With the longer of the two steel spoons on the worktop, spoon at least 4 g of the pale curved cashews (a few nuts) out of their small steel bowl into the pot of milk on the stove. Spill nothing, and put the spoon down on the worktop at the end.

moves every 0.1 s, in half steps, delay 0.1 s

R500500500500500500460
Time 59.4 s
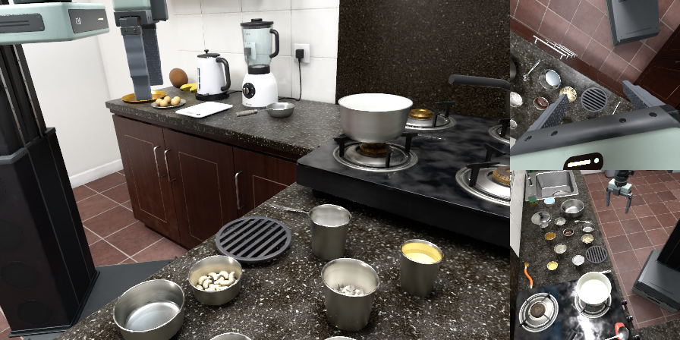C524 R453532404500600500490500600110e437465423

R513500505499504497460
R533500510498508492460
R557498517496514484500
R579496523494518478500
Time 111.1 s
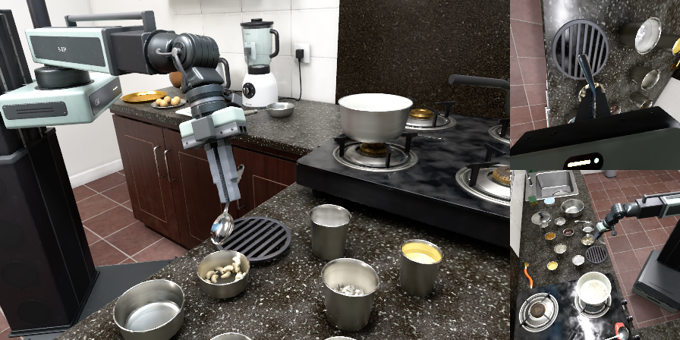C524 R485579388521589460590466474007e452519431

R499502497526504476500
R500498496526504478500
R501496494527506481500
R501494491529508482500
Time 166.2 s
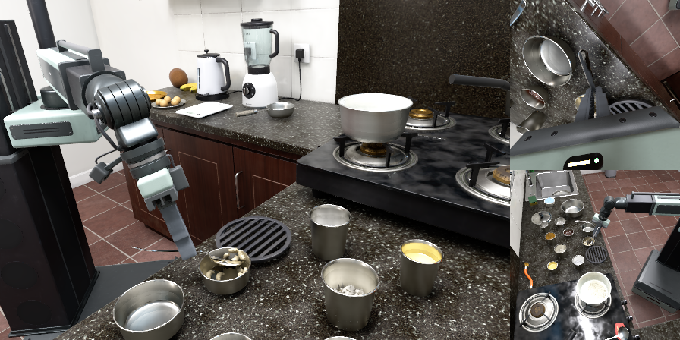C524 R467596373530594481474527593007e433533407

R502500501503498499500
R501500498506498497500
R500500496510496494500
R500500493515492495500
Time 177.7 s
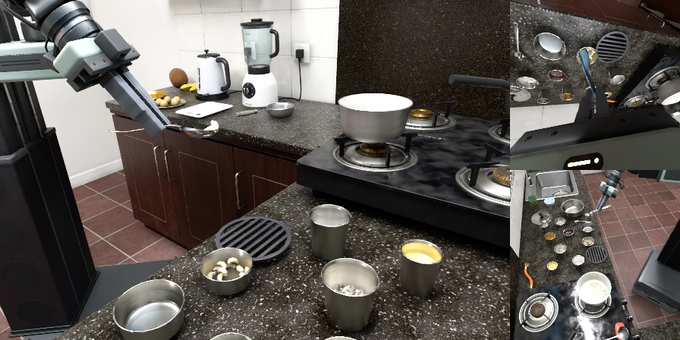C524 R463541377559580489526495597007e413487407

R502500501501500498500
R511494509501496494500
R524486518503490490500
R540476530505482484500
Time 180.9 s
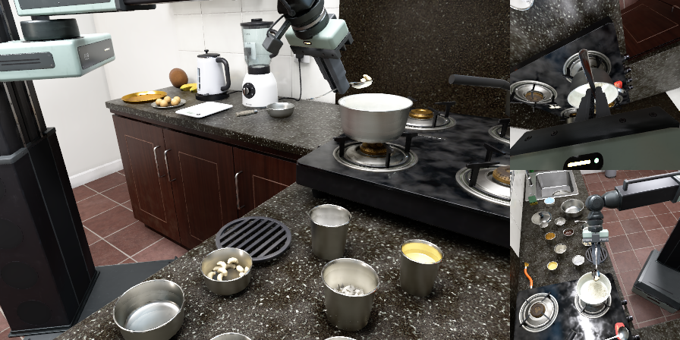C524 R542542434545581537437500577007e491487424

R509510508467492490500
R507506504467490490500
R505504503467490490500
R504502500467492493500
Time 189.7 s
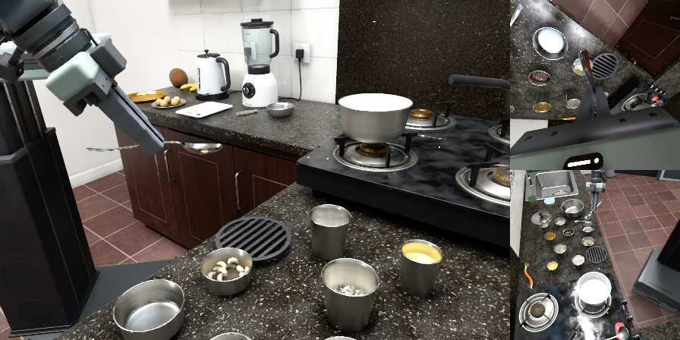C524 R463545368546585525484481597006e422487375

hold
hold
hold
hold
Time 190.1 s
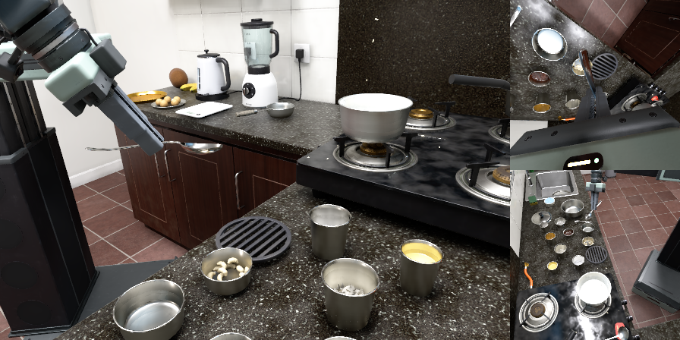C524 R463545368546585525484480597006e422487375

hold
hold
R500500500
R500508500e498508499
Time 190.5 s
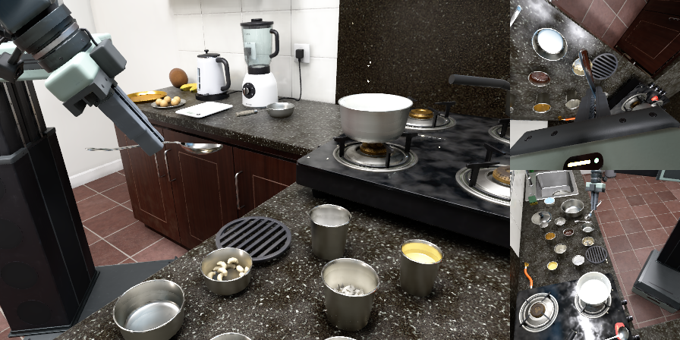C524 R463545368546585525484481597006e422487375

R500520500e498522499
R500534500e500534500
R500546500e503542502
R500556500e507544504
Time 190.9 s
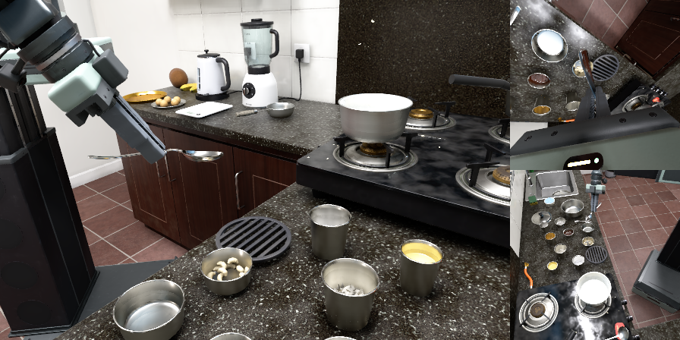C524 R463549368546586525484481597006e422492375

R500556500e505544503
R500552500e503544502
R500550500e500544500
R500550500e500544500
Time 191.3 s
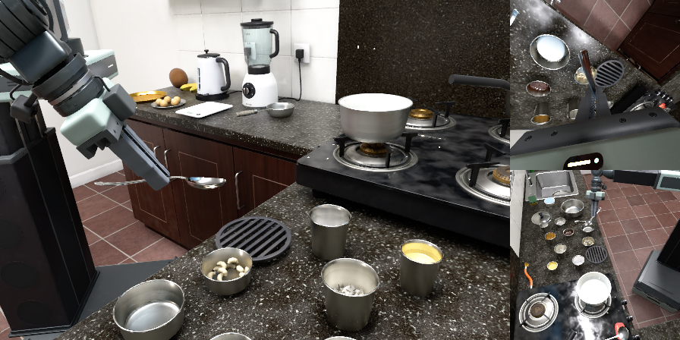C524 R463560368544586524484481597006e423502375

R500550500e500544500
R500550500e502542501
R500550500e500544500
R500550500e500544500
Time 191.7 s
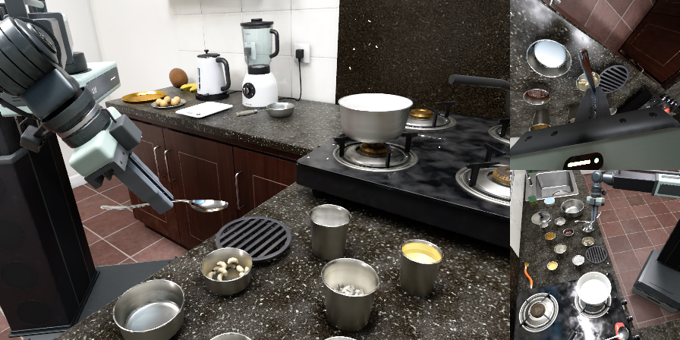C524 R463570368544586524484481597006e423512375

R500544500e497544498
R500532500e493536496
Re497518498
hold
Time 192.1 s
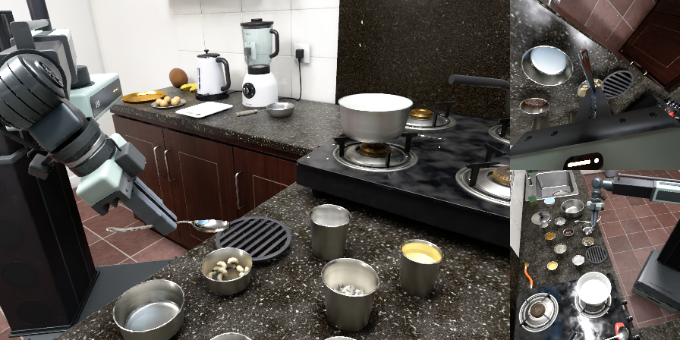C524 R463578368546586525484481597006e422521375

hold
hold
R500500500
hold
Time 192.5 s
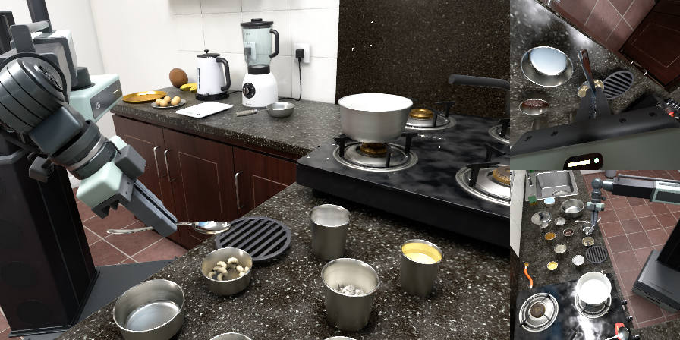C524 R463579368546585525484481597006e422521375

hold
hold
hold
hold
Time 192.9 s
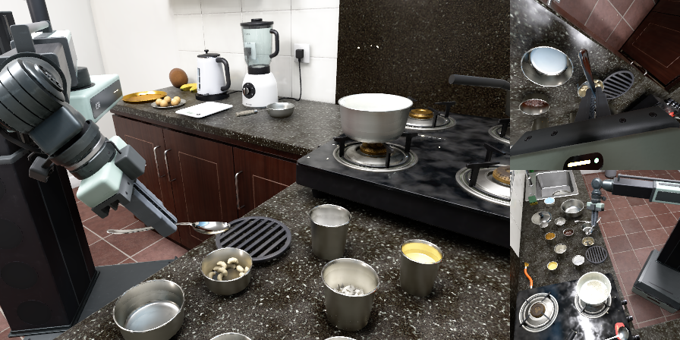C524 R463579368546586525484481597006e422521375

hold
hold
hold
hold
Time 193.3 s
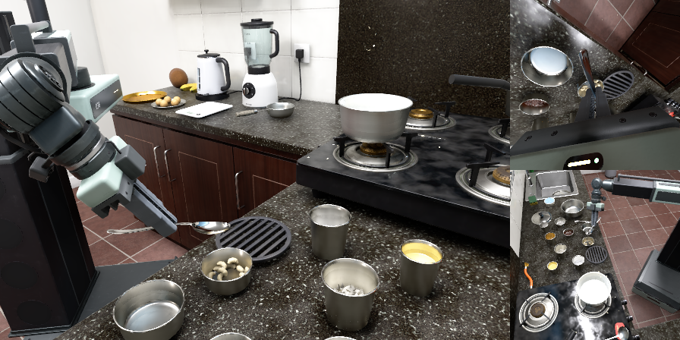C524 R463579368546586525484481597006e422521375

hold
hold
hold
hold
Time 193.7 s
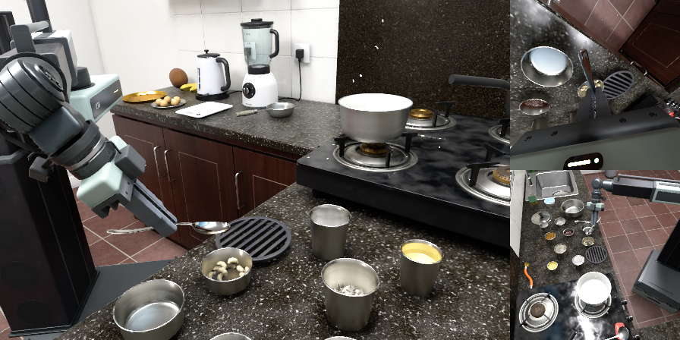C524 R463579368546586525484481597006e422521375

hold
hold
hold
hold
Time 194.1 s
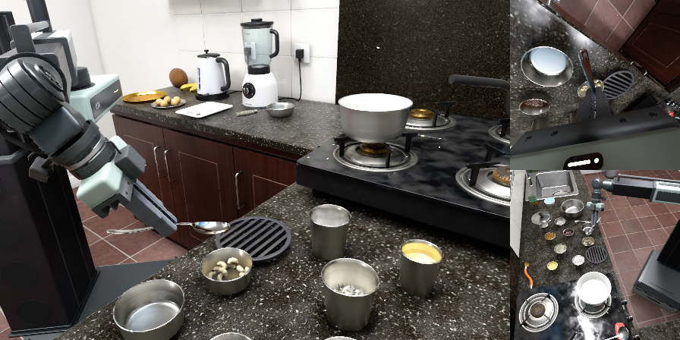C524 R463579368546586525484481597006e422521375

hold
hold
hold
hold
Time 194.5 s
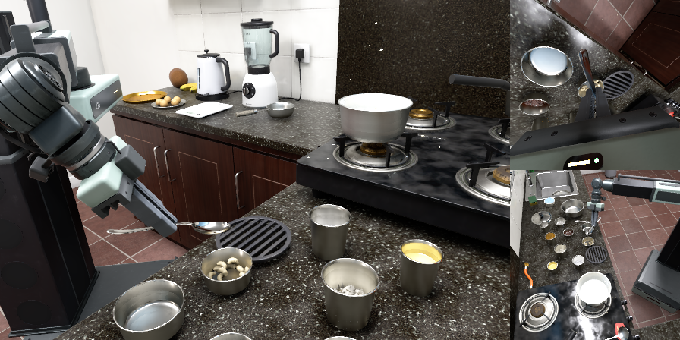C524 R463579368546586525484481597006e422521375

hold
hold
hold
hold
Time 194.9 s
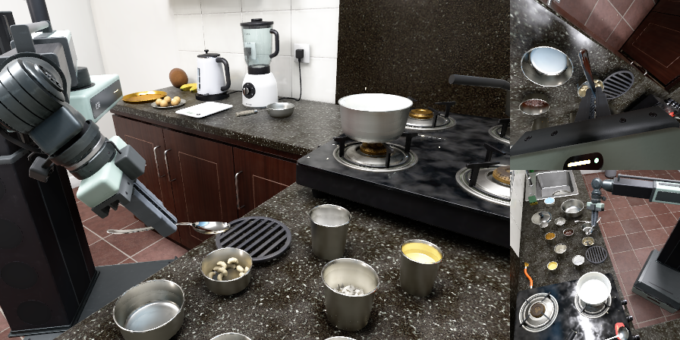C524 R463579368546586525484481597006e422521375

hold
hold
hold
hold
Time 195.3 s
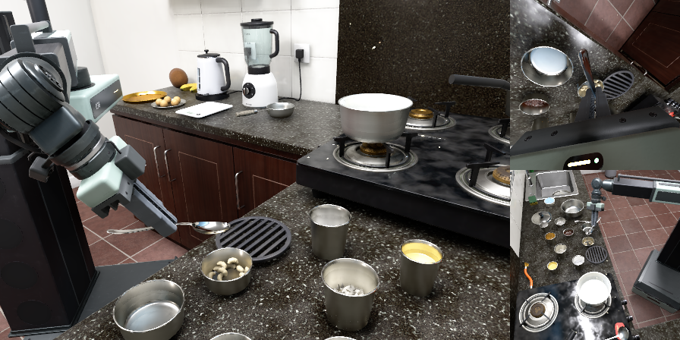C524 R463579368546586525484481597006e422521375

hold
hold
hold
hold
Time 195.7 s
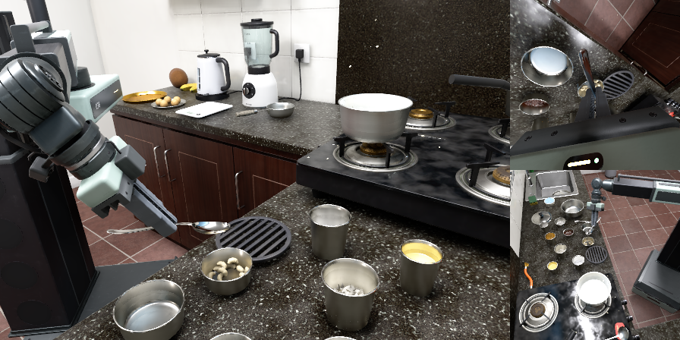C524 R463579368546586525484481597006e422521375

hold
hold
hold
hold
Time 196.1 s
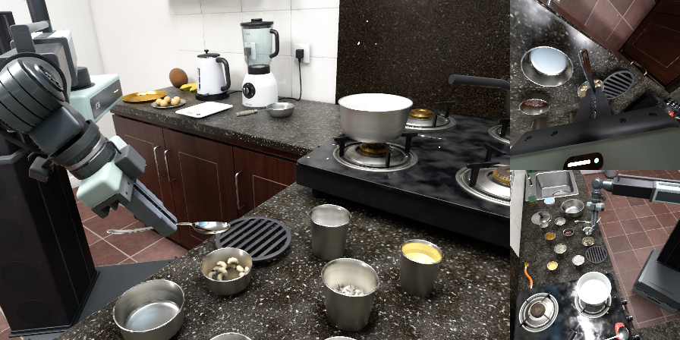C524 R463579368546586525484481597006e422521375

hold
hold
hold
hold
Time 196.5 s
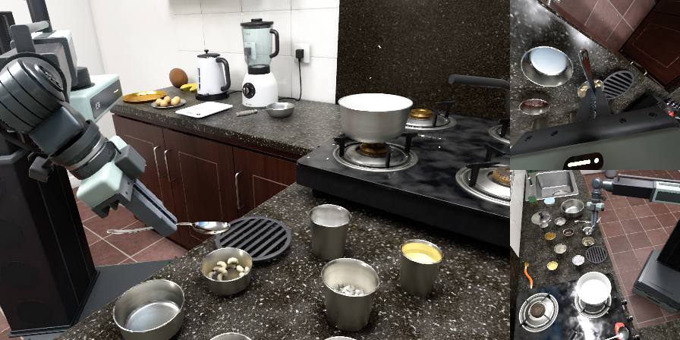C524 R463579368546586525484481597006e422521375

hold
hold
hold
hold
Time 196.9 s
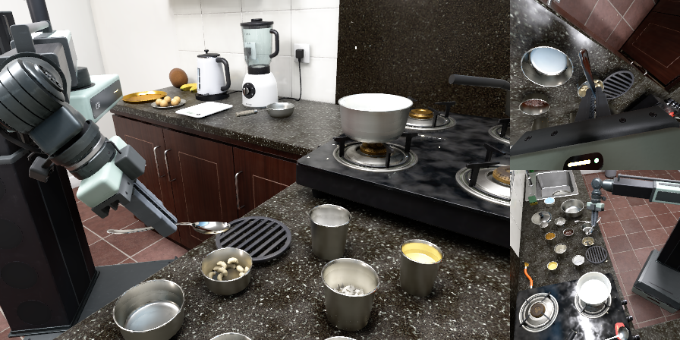C524 R463579368546586525484481597006e422521375

hold
hold
hold
hold
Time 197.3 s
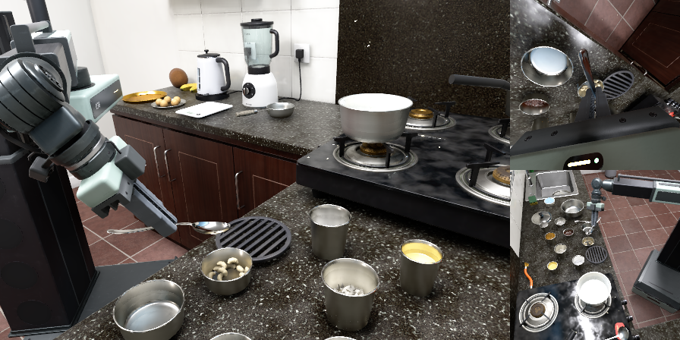C524 R463579368546586525484481597006e422521375

hold
hold
hold
hold
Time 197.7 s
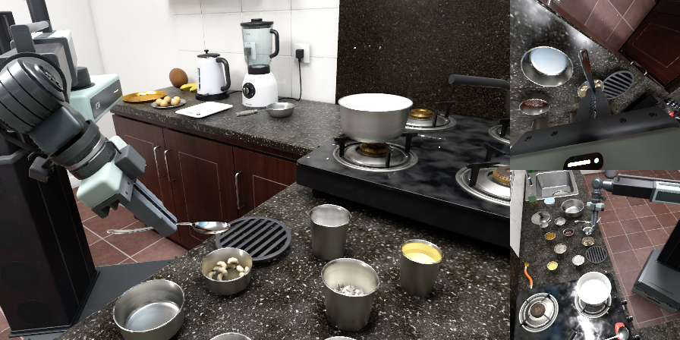C524 R463579368546586525484481597006e422521375

hold
R500498500
R500494500
R500490500
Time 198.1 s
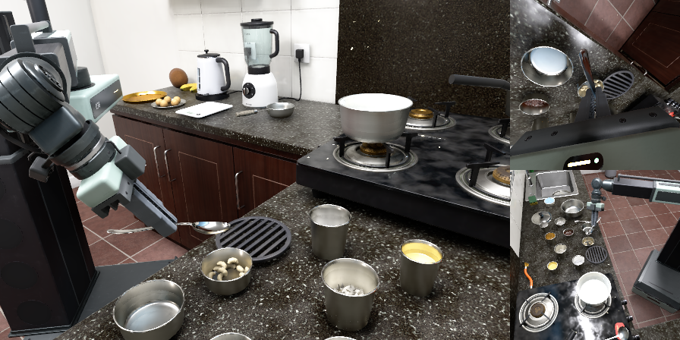C524 R463579368546585525484481597006e422521375

hold
hold
hold
hold
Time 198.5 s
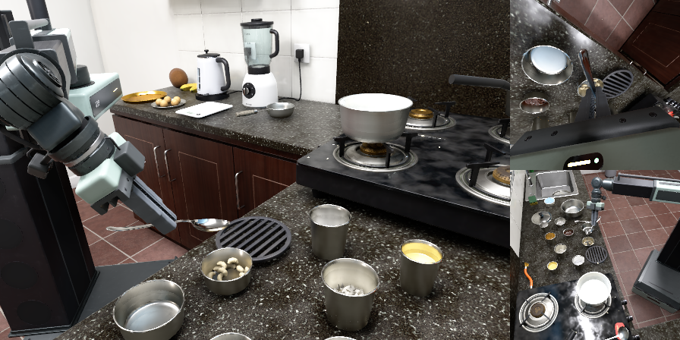C524 R463577368546586525484481597006e422520375

hold
R500506500493498500500
R498512499485498503500
R497514501475498504500
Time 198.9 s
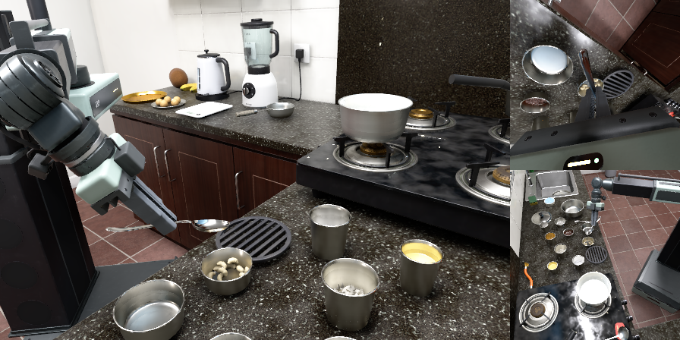C524 R463578368545586523484483597006e422520376

R498516499466498506500
R498514499465498508500
R497512498466496511500
R497508498465496512500
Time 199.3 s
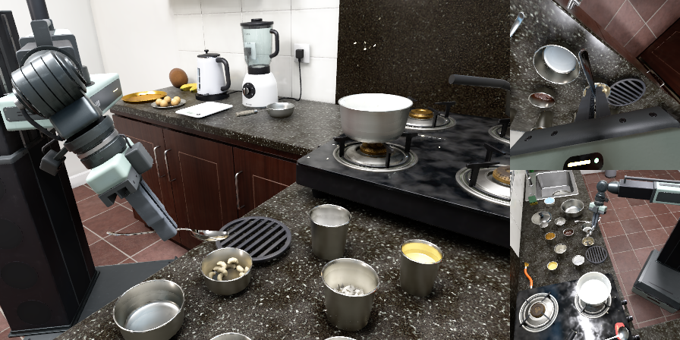C524 R462581368541591504482503598006e423520388

R499504497465496512500
R502502497469494514500
R503500495471492518500
R503500495474490522500
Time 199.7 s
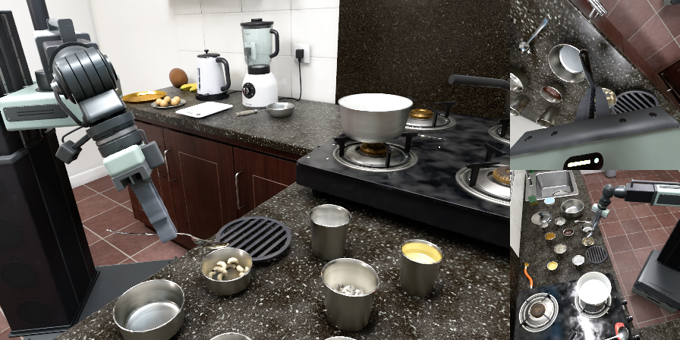C524 R462583367533593482477526594006e427520401

R505498496474488524500
R507496495476488525500
R508492498479488525500
R510492499482488527500
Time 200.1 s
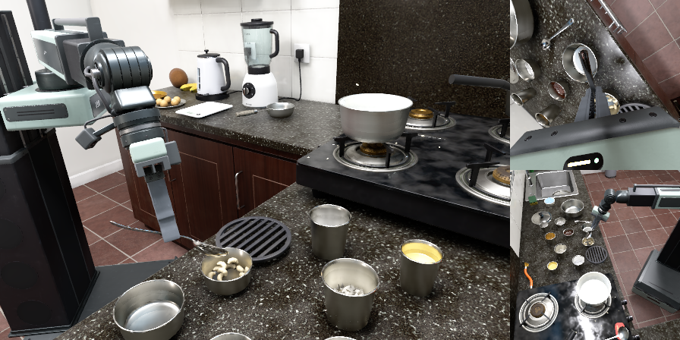C524 R463582366518592466463538585006e436520409

R510490499483488529500
R513490498485488530500
R515490497489488531500
R517490498491490532500
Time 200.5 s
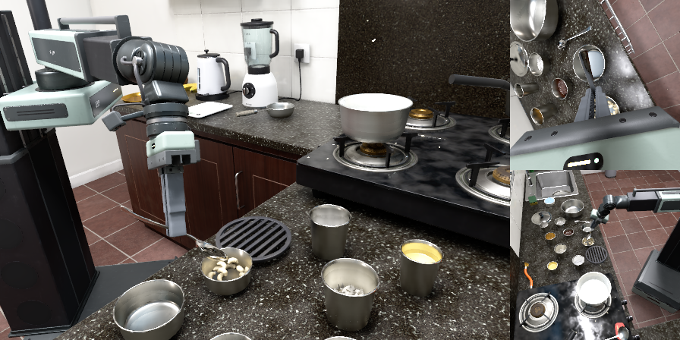C524 R465580366502589455447539575006e448520415

R517488498493490533500
R515488497496492528500
R513490498498494520500
R505494499
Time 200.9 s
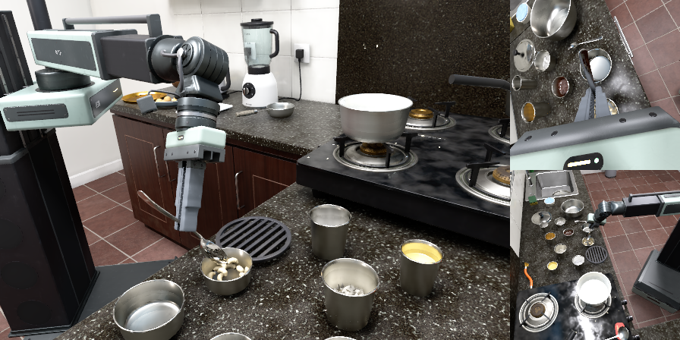C524 R469578365485586450434529569006e461520416

hold
hold
hold
hold
